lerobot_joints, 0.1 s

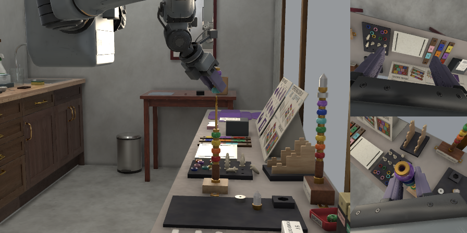R joints 100 31 -101 134 -54 -37 -39, 416 22 1121, 52 49 -70, 68 -73 0, 27. L joints 17 131 -8 130 -71 37 127, 295 446 1233, 0 0 -100, 0 100 0, 94. Torso joints 657. Base. Camera 409 -1334 1242, -9 98 -15, 100 9 0
{"right_j1.pos": 99.7, "right_j2.pos": 30.8, "right_j3.pos": -100.9, "right_j4.pos": 134.4, "right_j5.pos": -53.6, "right_j6.pos": -36.6, "right_j7.pos": -38.7, "right_grip.pos": 29, "left_j1.pos": 17.2, "left_j2.pos": 131.1, "left_j3.pos": -8.1, "left_j4.pos": 129.9, "left_j5.pos": -71.2, "left_j6.pos": 37.2, "left_j7.pos": 126.9, "left_grip.pos": 100, "t1.pos": 656.7, "forward.pos": 0.0, "left.pos": 0.0, "turn_left.pos": 0.0}

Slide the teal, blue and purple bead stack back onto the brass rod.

{"right_j1.pos": 99.4, "right_j2.pos": 30.8, "right_j3.pos": -101.0, "right_j4.pos": 134.4, "right_j5.pos": -53.4, "right_j6.pos": -36.9, "right_j7.pos": -38.9, "right_grip.pos": 0, "left_j1.pos": 17.2, "left_j2.pos": 131.1, "left_j3.pos": -8.1, "left_j4.pos": 129.9, "left_j5.pos": -71.2, "left_j6.pos": 37.2, "left_j7.pos": 126.9, "left_grip.pos": 100, "t1.pos": 656.6, "forward.pos": -0.2, "left.pos": -0.1, "turn_left.pos": 0.0}
